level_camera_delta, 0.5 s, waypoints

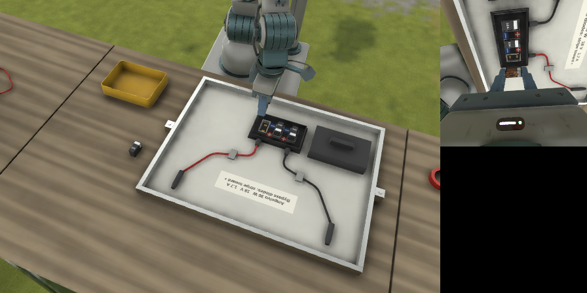R 126 688 633, 0 100 0, -37 0 -93, 35. Camera 782, 1 81 59, 100 -2 0

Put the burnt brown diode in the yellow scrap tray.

R317492582500503500490
